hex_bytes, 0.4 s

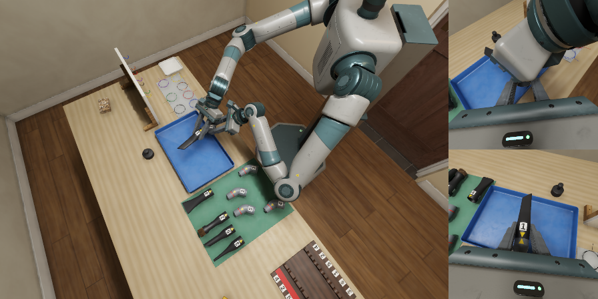R -138 884 498, -42 78 -46, -68 7 73, 36. L -68 880 531, -71 69 11, 13 -2 99, 36. Camera 995, -1 90 43, 100 1 0

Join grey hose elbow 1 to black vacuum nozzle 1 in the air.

800800800800800800CC480480980480680F80C938
